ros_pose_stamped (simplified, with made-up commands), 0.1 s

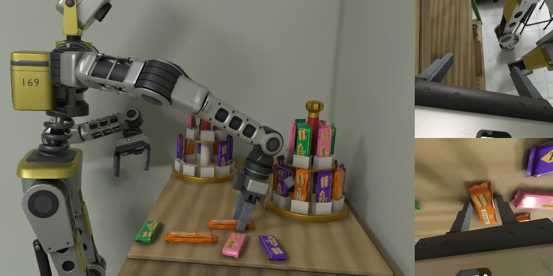R 462 -412 878, -26 2 -97, -9 -100 0, 46. L 212 113 858, -5 -62 -78, -82 47 -32, 110. Base. Camera 180 -1387 1292, 19 96 -20, 98 -19 4
right_pose: {position: {x: 0.4618, y: -0.4118, z: 0.8779}, orientation: {x: -0.990, y: 0.046, z: 0.131, w: 0.004}}
right_gripper: {position: 0.0464}
left_pose: {position: {x: 0.2118, y: 0.1127, z: 0.8581}, orientation: {x: 0.432, y: -0.839, z: 0.282, w: 0.174}}
left_gripper: {position: 0.1100}
base: {forward: 0.0000, left: 0.0000, turn_left: 0.000}

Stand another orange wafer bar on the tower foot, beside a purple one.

right_pose: {position: {x: 0.4618, y: -0.4118, z: 0.8780}, orientation: {x: -0.990, y: 0.046, z: 0.131, w: 0.004}}
right_gripper: {position: 0.0424}
